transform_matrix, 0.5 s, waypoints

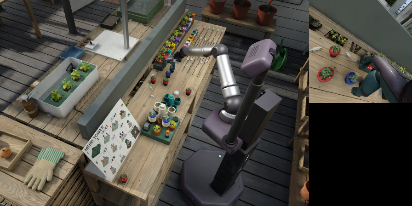R 741 -122 101, -1 0 -100, 97 26 -1, 69, tips 15 5 124, 23 89 125, 6 88 125, -10 40 66, -21 39 60. Base. Camera -344 1018 1461, 48 -44 -75, -65 -76 3
matrix: -0.261 0.965 -0.008 0.741 0.965 0.261 0.002 -0.122 0.004 -0.007 -1.000 0.101; gripper: 0.069; thumb: 0.015 0.005 0.124; index: 0.023 0.089 0.125; middle: 0.006 0.088 0.125; ring: -0.010 0.040 0.066; little: -0.021 0.039 0.060
base: 0.000 0.000 0.000

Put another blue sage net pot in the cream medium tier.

matrix: -0.260 0.966 -0.005 0.742 0.966 0.260 0.001 -0.121 0.002 -0.004 -1.000 0.099; gripper: 0.068; thumb: 0.015 0.004 0.124; middle: 0.006 0.089 0.125; ring: -0.010 0.040 0.065
